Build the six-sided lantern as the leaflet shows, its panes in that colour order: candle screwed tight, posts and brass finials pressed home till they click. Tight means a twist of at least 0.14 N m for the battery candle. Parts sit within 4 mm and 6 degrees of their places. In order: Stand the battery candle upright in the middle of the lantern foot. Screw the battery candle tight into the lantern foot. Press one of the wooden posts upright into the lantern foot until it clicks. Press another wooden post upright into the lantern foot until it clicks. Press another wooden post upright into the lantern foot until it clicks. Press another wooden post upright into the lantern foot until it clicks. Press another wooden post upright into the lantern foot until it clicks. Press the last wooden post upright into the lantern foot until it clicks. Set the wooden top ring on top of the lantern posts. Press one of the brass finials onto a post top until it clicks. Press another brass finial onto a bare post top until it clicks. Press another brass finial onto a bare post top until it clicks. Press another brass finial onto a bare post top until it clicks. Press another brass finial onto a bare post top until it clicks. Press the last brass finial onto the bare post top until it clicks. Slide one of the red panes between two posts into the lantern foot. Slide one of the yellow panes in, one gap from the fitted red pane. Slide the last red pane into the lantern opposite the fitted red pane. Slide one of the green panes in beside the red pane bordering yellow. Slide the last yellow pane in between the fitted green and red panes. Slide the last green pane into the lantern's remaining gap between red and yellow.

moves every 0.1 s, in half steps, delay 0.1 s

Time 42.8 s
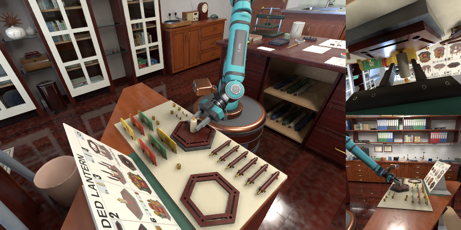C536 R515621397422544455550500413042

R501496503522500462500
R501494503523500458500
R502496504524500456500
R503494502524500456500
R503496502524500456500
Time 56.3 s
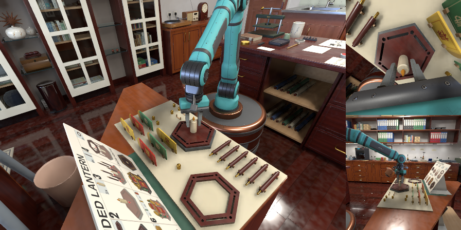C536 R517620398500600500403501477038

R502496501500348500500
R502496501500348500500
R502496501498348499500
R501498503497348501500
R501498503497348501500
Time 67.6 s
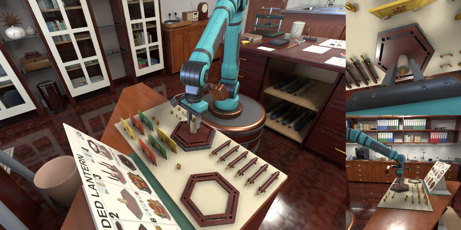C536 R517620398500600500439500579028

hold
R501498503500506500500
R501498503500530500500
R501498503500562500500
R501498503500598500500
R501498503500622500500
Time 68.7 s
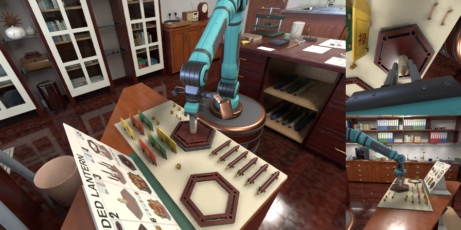C536 R517620398501600500543500590027

R501498503502644501500
R501498503502644501500
R501498503502642501500
R501498503502642501500
R501498503502642501500
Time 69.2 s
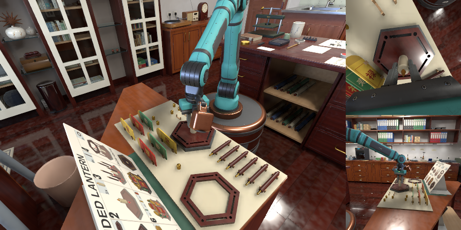C536 R517620398500600500599500514027

R501498503502644501500
R501498503502644501500
R501498503502644501500
R501498503502644501500
R501498503502644501500
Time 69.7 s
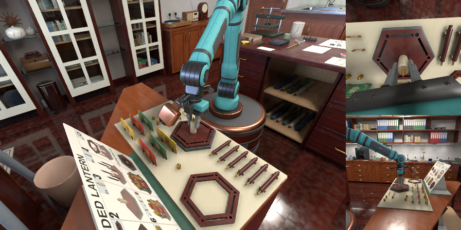C536 R517621398500600500567500426027

R501498503503644499500
R501498503501642498500
R501498503501642498500
R501498503503642499500
R501498503501644498500
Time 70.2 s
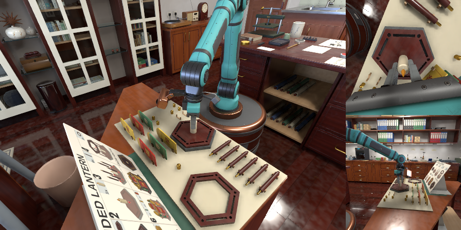C536 R517621398500600500477500403027

R501498503501644498500
R501498503501644498500
R501498503501644498500
R501498503500644500500
R499498502502634501500
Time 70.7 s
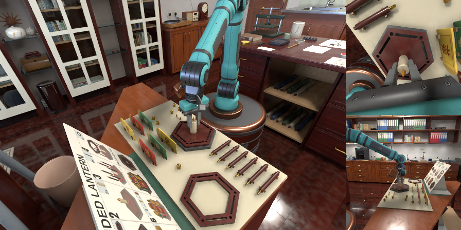C536 R517621398500600500411500455027

R500498500501616498500
R500498500500578500500
R499498502500544500500
hold
hold
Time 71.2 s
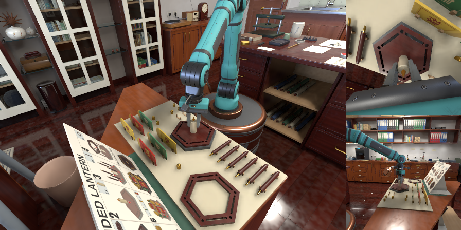C536 R517621398500600501403500524027

hold
hold
R501498503500502500515
hold
hold
hold
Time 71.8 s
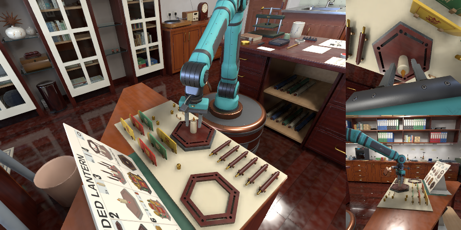C536 R517621398500600501403500526042

R502486501
R500468500
R500446500
R499430502497496501500
R502430501497486501500
R504440498494472501500
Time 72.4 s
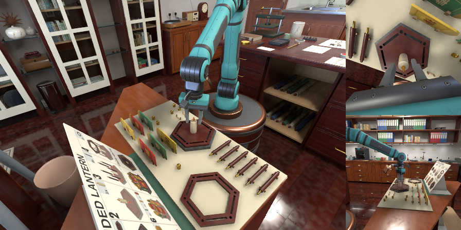C536 R517615398500600501403500526042

R507454493494460501500
R508464488493454500500
R511468486493450500486
R514474485491450499500
R516478482491448499500
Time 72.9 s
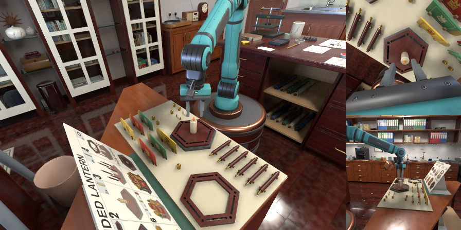C536 R518605396500600497400500501042

R519484479491450499500
R520488477491450499500
R522494476492450497500
R522496476492448497500
R522498476492448497500
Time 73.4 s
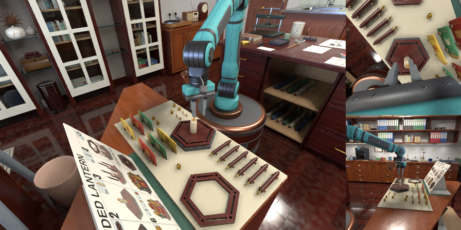C536 R521603392503600492406500467028

R521500478492448497500
R523502479492450495500
R523506479492450495500
R523508479494450494500
R523510479494450494500
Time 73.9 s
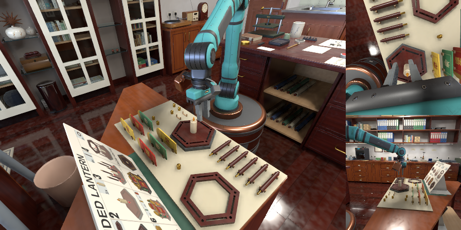C536 R526603387509599489423500437028

R523510479494450494500
R522510481494450494500
R521510483495448492500
R521512483495448492500
R519514481495448492500
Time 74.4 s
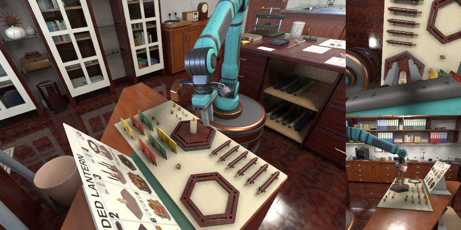C536 R530606382517598490449500414028

R520514484495450492500
R520514484498450492500
R519514486498450492500
R519516486498450492500
R518516488498450492500
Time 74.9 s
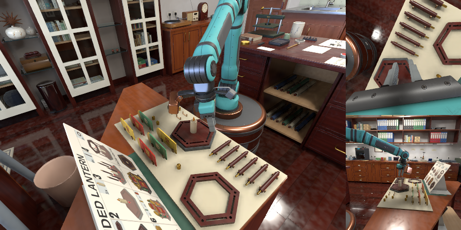C536 R534609379524597496482500402028

R518518488500450493500
R518518488501448491500
R516518489501448491500
R515520491501448491500
R513520491501450491500
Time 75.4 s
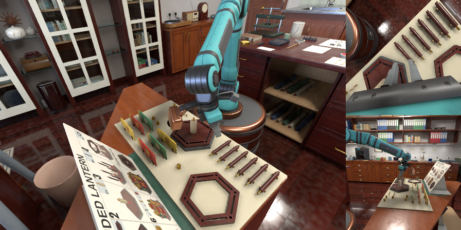C536 R537613376530595505517500401028

R512522493503450492500
R510524495503450492500
R509526497504454493500
R508532495503458495500
R507534497503470495500
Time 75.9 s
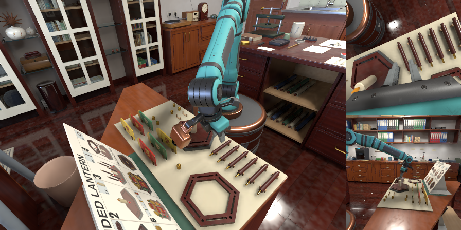C536 R540618374531594517549500413028

R503534499501482498500
R501528503
hold
R501506503
hold
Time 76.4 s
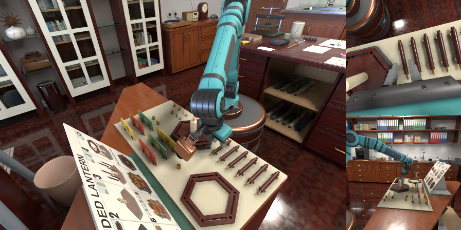C536 R540624374530593523560500420028

hold
R499498502
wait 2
R499514502
R501530503
R501538503
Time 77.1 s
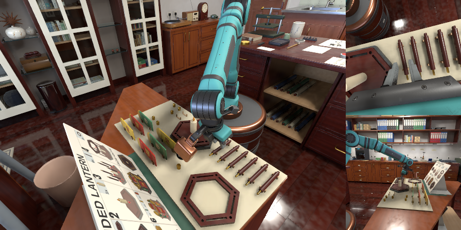C536 R540626374529593523560500420028

R501534503
R501526503
R499520502
R499512502
hold
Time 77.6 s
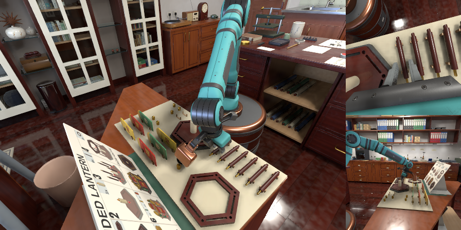C536 R540632374530593523560500420028

hold
R501498503498500499472
hold
hold
R499496502
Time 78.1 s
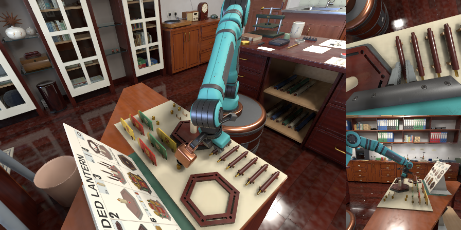C536 R540633374530593522560500420013

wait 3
R499478502
R499458502498500503500
R496446500491502513500
R494446498483504522500
R489452498477508533500
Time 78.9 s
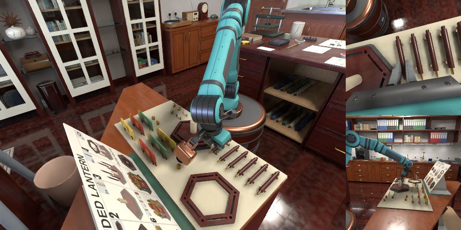C536 R540629373528594521560500420013

R484456499473508538500
R479458499471510541500
R477460499471510541500
R474460500470510543500
R472460503472510544500
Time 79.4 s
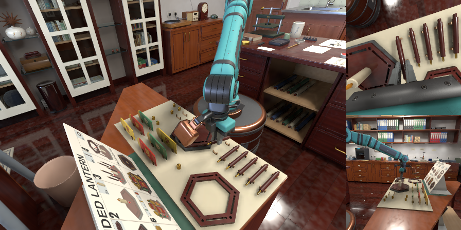C536 R537620373506600504555500417013

R469462504472510544500
R466462504473510545500
R465464506475508543500
R462464507475508543500
R461466508476508544500
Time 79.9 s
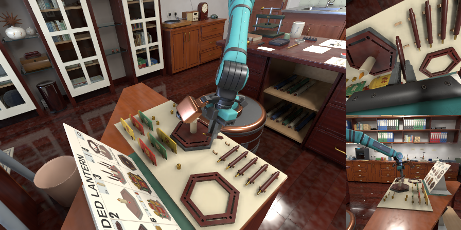C536 R531614373479597488550500413013

R460466510476510544500
R457468511475510546500
R456470512475510546500
R456472512477510547500
R456474512478510545500
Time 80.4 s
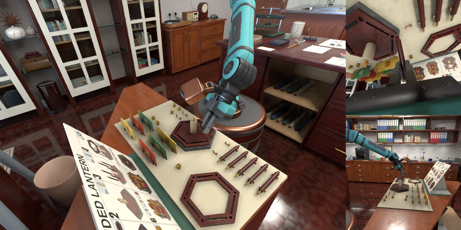C536 R523608375448582475544500410013

R455478514480510546500
R455480514480508546500
R456484517481508547500
R459488516482508546500
R462500514484508540500
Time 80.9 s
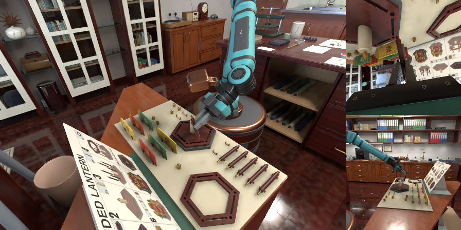C536 R514604377424558469538500407013

R469514511486506533500
R478524508490504522500
R488528507
R495520504
hold
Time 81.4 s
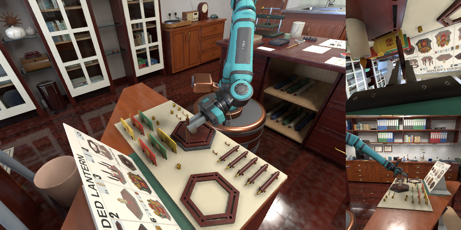C536 R508607379413538468534500406013

hold
hold
hold
R500500504
R500502504500502500500
R500506504
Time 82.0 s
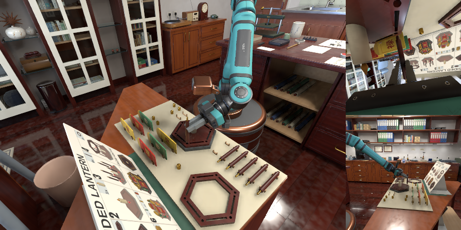C536 R508609379413537469534500406013

R500508504
R501510503
R501508503
R501508503
R499506502
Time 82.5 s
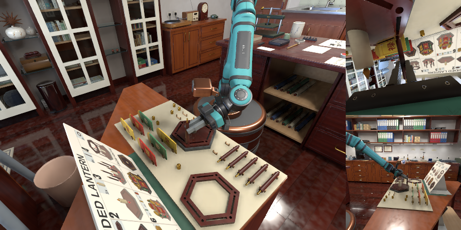C536 R508611379412537469533500406013

R499506502
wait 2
R499498502
R499490502
R499484502501500498500
R499480502
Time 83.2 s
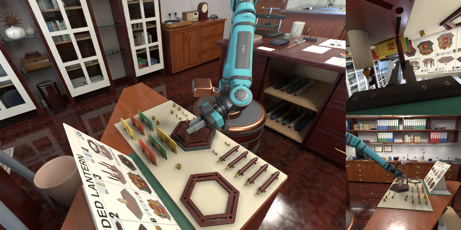C536 R508610379412537469533500406013

hold
hold
R501496503
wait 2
R498500503
R498502503
R498506503
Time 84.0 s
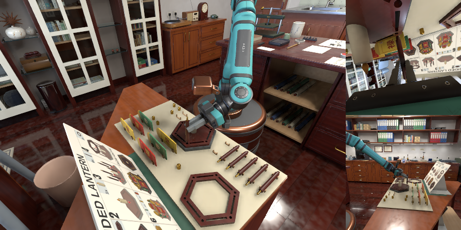C536 R508609379412537469533501406013

R501508503
R501508503
R501508503
R499508502
R499506502
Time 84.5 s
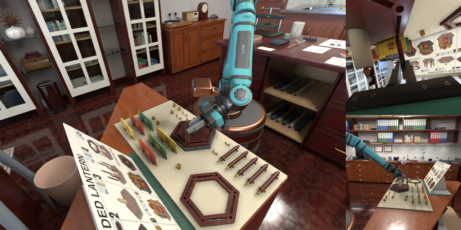C536 R508611379412537469533501406013

hold
R501500503
hold
hold
R501504503
R501512503
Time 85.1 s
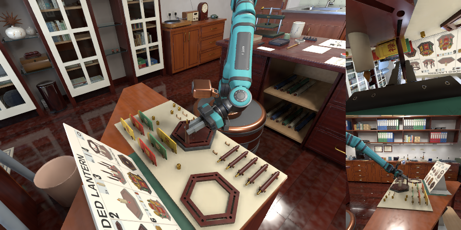C536 R508612379412537469533500406013

R499516502
R499516502
R499514502
hold
R501506503
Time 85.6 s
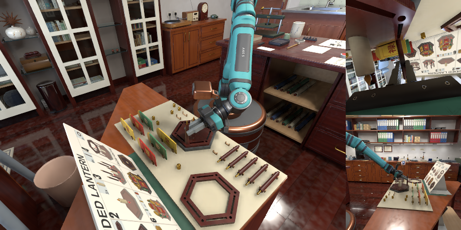C536 R508613379412536469533500406013

R501500503
R501496503
R501492503
hold
hold
hold
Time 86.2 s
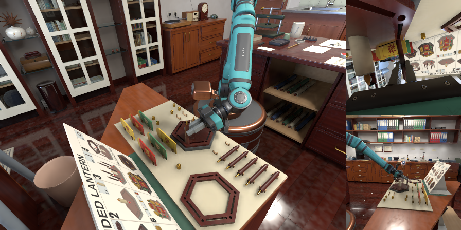C536 R508613379412537470533501406013

R501492503499500502515
hold
hold
hold
R502498504
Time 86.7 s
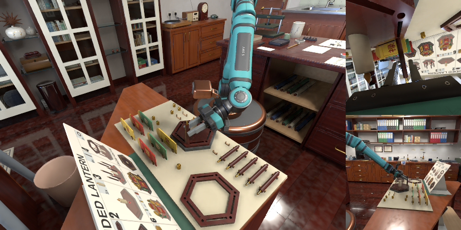C536 R508612379412537469533501406028

R518492509
R533484514501498498500
R546478513503498492500
R548480510505496484500
R545488500511496472500
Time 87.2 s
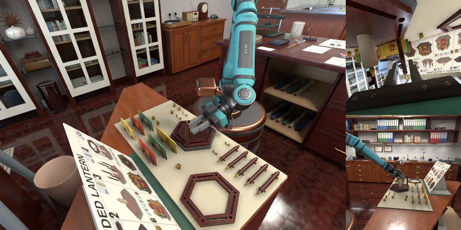C536 R513610381413538469534501406028

R542496494515494462500
R539500487517492456500
R539502484518490454500
R537504483518490454500
R536504481518490454500
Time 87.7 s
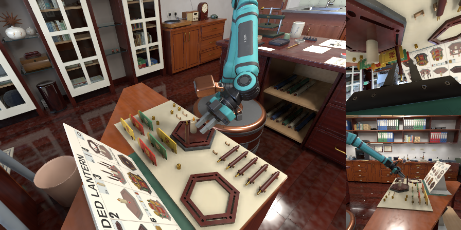C536 R521610379427562471538501408028

R536504481518490454500
R536506481520490454500
R535506482520490454500
R535506482522490455500
R538506482522490455500
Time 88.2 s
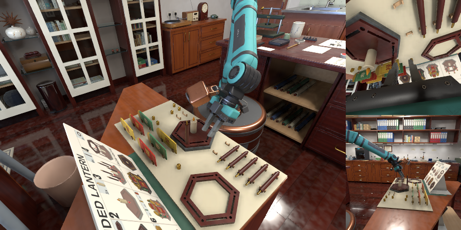C536 R528612375451584477544501410028

R537506483522490455500
R537508483524490456500
R535508482524490456500
R535508482524490456500
R534508484524492456500
